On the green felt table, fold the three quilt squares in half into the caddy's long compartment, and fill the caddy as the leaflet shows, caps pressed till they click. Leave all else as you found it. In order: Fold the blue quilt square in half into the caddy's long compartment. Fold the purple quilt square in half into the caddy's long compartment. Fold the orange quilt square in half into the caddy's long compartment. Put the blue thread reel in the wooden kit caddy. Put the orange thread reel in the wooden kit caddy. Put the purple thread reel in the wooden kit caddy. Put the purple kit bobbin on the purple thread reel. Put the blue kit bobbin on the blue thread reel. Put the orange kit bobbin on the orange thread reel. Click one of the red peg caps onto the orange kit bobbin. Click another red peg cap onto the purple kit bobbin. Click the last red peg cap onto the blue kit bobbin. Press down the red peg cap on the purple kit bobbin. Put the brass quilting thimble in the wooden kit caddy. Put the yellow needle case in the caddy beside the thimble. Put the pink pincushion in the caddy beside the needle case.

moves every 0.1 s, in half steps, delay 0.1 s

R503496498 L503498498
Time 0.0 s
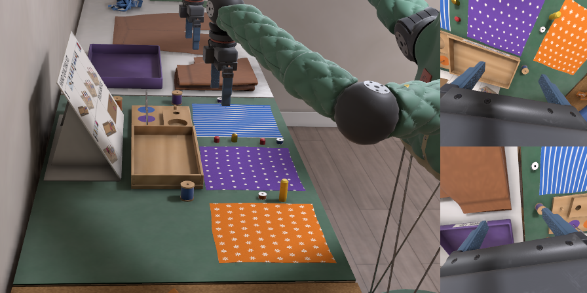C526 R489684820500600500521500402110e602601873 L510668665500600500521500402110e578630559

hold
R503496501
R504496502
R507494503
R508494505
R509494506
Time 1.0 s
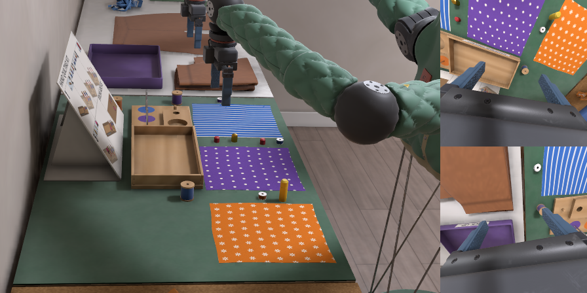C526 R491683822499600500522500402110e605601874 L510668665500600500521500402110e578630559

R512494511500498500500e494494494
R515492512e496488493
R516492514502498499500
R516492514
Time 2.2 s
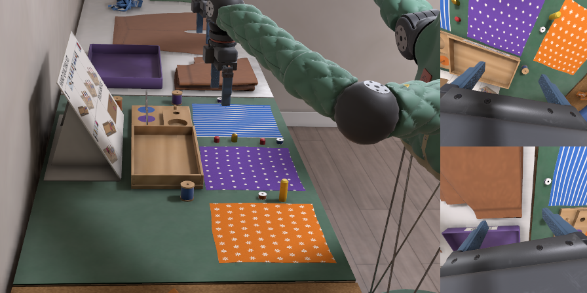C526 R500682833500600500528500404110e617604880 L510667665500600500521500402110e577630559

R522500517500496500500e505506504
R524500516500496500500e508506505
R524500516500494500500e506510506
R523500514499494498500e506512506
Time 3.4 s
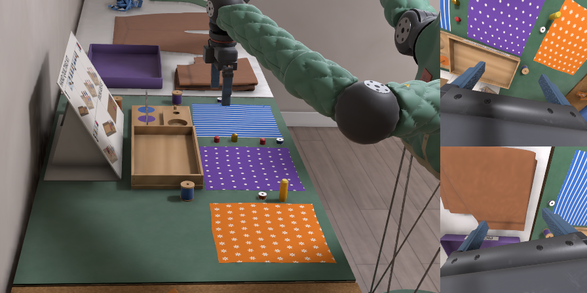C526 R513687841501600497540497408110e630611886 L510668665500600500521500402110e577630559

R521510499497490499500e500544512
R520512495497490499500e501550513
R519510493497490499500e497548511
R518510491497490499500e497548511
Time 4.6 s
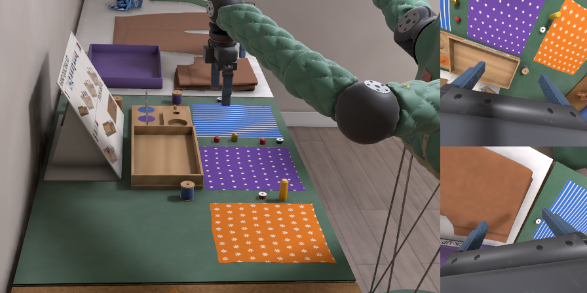C526 R522697835503599490562490422110e636629892 L510667665500600500521500402110e577630559

R509508473497486502500e482542502
R508506474497484502500e478540499
R508506474498484501500e478536499
R508508471498484501500e476538499
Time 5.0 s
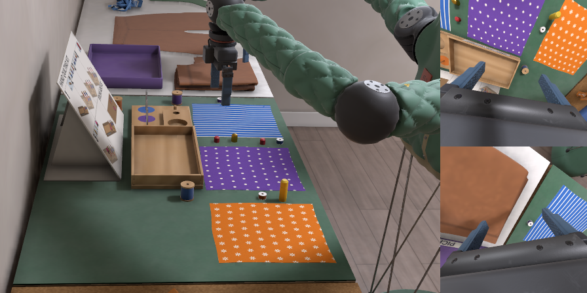C526 R523699830503599488571489430110e635635892 L510667665500600500521500402110e577630559

R507504470498484501500e478534499
R504502469498484501500e472528496
R504504469498484501500e472528496
R504500469498484501500e472526496
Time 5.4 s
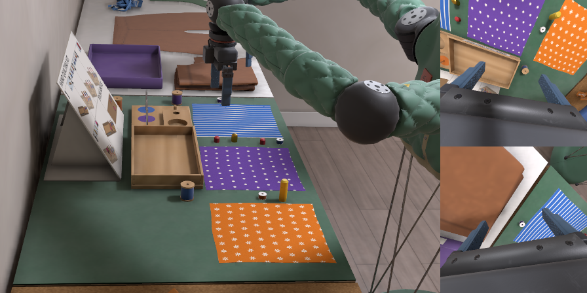C526 R524701824504599487579489440110e633640892 L510668665500600500521500402110e577630559

R505500471499484503500e472524496
R504500469499484503500e471522495
R504498469499484503500e469520496
R505496471501484502500e471518495
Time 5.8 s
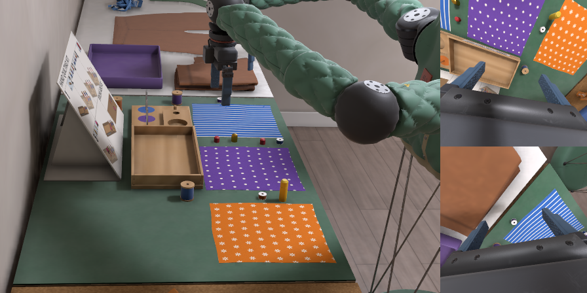C526 R525702817504599487586490450110e630644892 L510668665500600500521500402110e577630559

R504494469501484502500
R503496470501484502500
R502494473501484502500
R504494472501486502500
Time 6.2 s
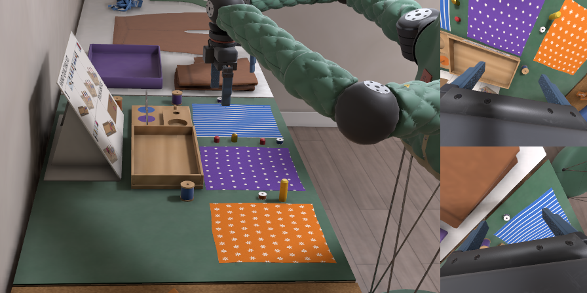C526 R525702811505599488592491461110e626646891 L510668665500600500521500402110e577630559

R504492472499486503500
R505492474501484502500
R504492476502486503500
R503492475502486503500
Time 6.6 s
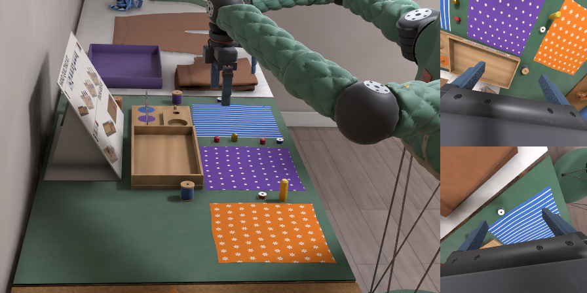C526 R525701805505599489596492472110e622648890 L510667665500600500521500402110e577630559

R502490477501486502500e471506492
R502490477501486502500
R503490479504488502500
R505492481504488502500
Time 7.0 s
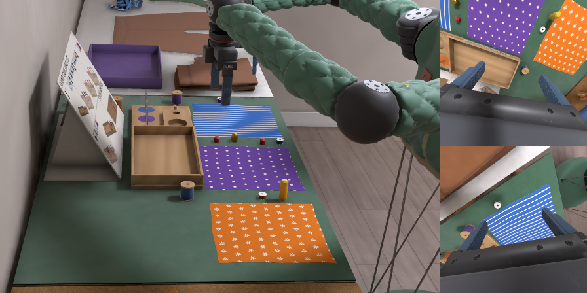C526 R525700800504599491598494482110e618648889 L510667665500600500521500402110e577629559

R503490482502488503500
R504490483502488503500
R504490483504490502500
R505490485503490501500
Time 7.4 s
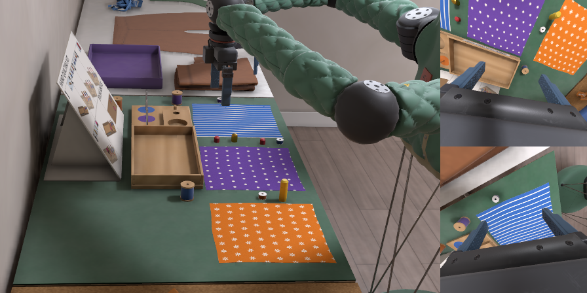C526 R526699796503600493600497491110e615649888 L510668665500600500521500402110e577629559

R505490485503490501500
R503490486501492502500
R503490489502492503500
R504490491504492502500
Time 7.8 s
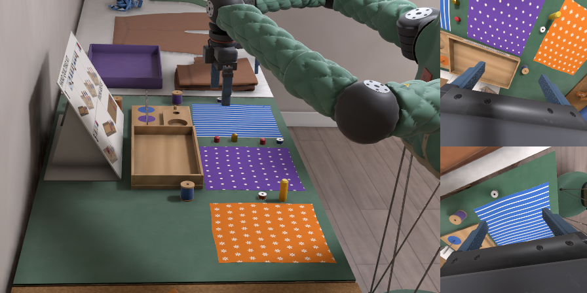C526 R526697793502600495600498498110e612650887 L510668665500600500521500402110e577629559

R504490491503492501500
R504492491503492501500
R504492491501494502500
R504492491501496502500e488448496 Le495506510
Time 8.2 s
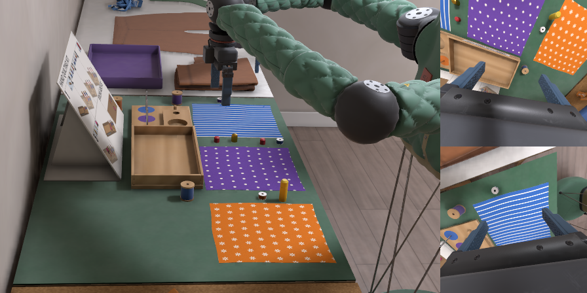C526 R526696792501600498600499504110e610651886 L510667665500600500521500402110e577629559

R503492493503496501500e489446493
R504492495503494501500e487452494
R504490495503494501500e487458494
R505486497504494502500e490460495
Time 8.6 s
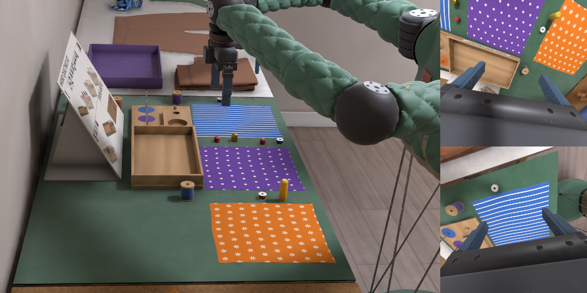C526 R526696790501600498600499507110e609647886 L510668665500600500521500402110e577630559

R505488497e490468495
R505490497503496501500e491474496
hold
hold
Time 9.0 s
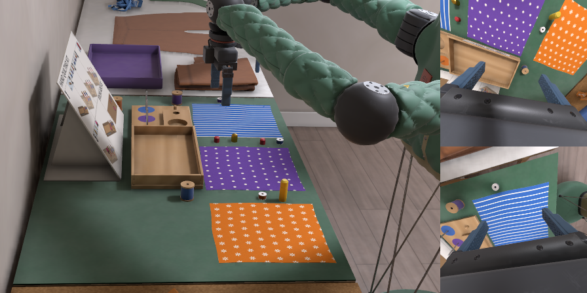C526 R527695790500600500600500509110e609644885 L510668665500600500521500402110e577630559

hold
R502496499
hold
hold
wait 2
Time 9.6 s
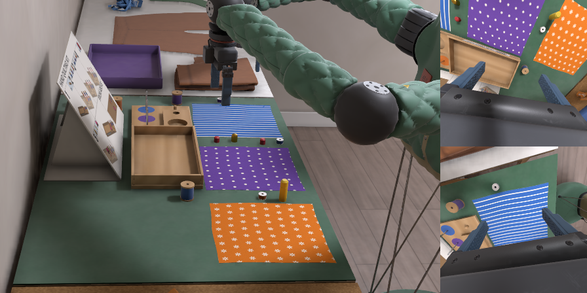C526 R527694790501600500600500510110e609643885 L510667665500600500521500402110e577630559

R503494498
R505492497
hold
R503496498
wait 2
L506502510500494500497
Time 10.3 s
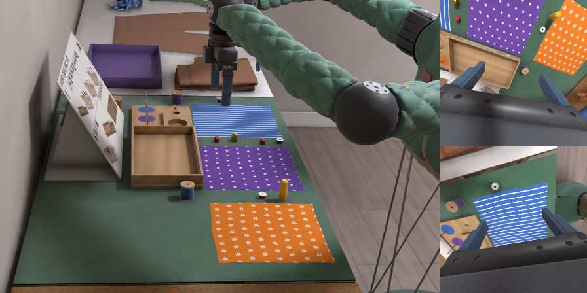C526 R527694790500600500600500510110e609643885 L510667665500600500521500402110e577630559

L510506524500486500492
L514510541500478500500
L517514551501472502491
L519518557501470502500
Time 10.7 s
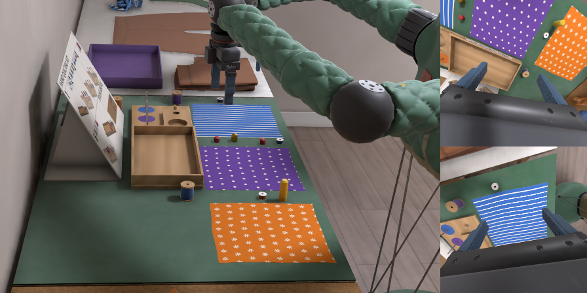C526 R527694790500600500600500510110e609643885 L512669670500600500531500405102e575630562

L520520558500466500495
L520518558500466500500e471502544
L521518560500466500494e470504547
L519516561500468500500e472504546
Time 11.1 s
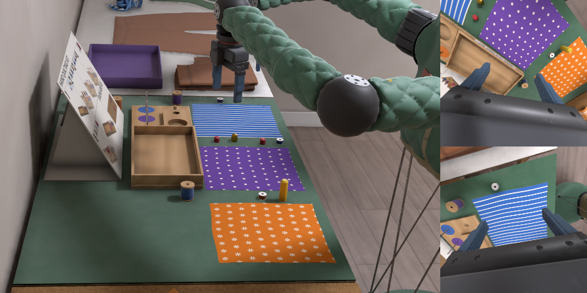C526 R527694790501600500600499510110e609643885 L515674683500600500553500415091e570630570

L519520561500468500494
L518518559501468502500
L520518558503466501494
L520516558502466499500
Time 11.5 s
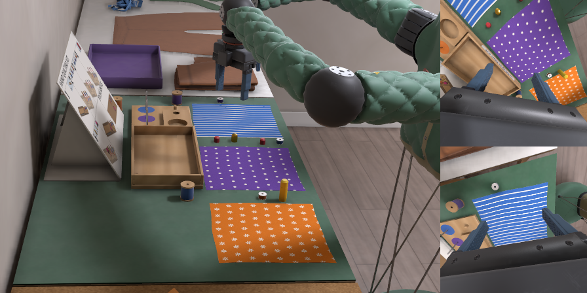C526 R527694790501600500600500510110e609643885 L519679697500600499573500431079e565630580

L522518562500466500495
L520518563501468502500
L518518559501468502494
L520518558500468500500
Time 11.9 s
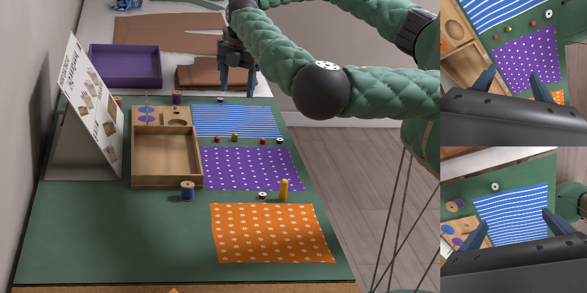C526 R527694790500600500600500510110e609643885 L523683711500600500588500452068e560631590

L520518558500466500494
L519518561500466500500
L519516561503468501495
L520516558501468502500e483504560
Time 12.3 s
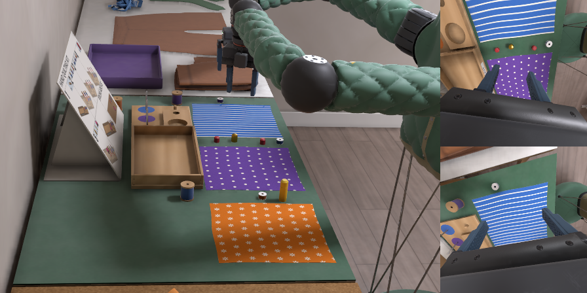C526 R527694790501600500600500510110e609643885 L527688724500600499597500476056e555632601

L519516557500468500496
L518514552500472500500
L514512541501476502500
L512508530501482502500
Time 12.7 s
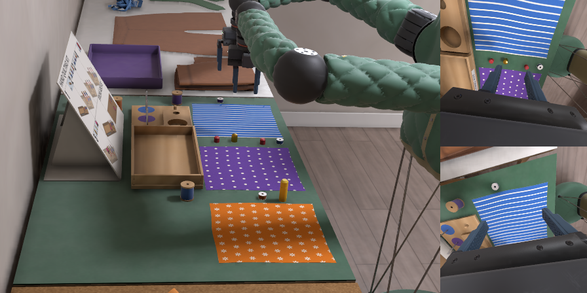C526 R527694790500600500600500510110e609643885 L530692737500600500600500500047e553632613

L508504521502488499500
L506500510502494499500
L504498502501498502497
hold
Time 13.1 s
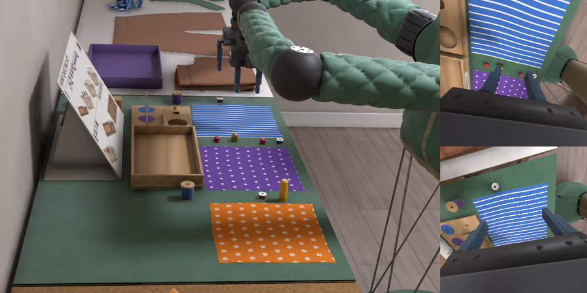C526 R527694790500600500600500510110e609643885 L532694742500600500600500510047e552633617

L502496499500500500500
hold
hold
L503498498
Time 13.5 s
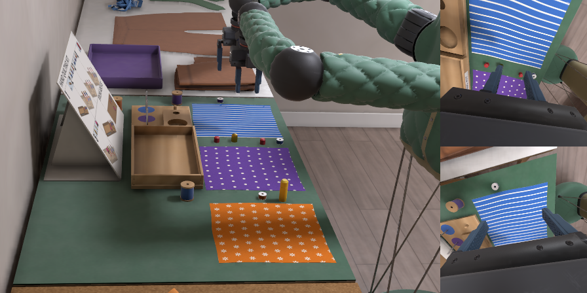C526 R527694790500600500600500510110e609643885 L532694742500600500599500510044e552633617

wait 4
L503496498
L503494498
L503494498
hold
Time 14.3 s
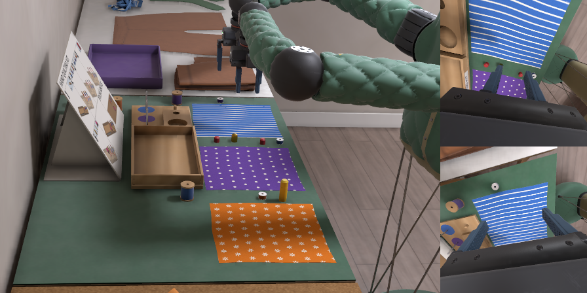C526 R527694790500600500600500510110e609643885 L532694742500600500599500510044e552633617

hold
R502510499501498502490 L502510499
R499524498501500502470 L499524498
R496538498 L494540499
R494548499500500500462 L493552500500502500497
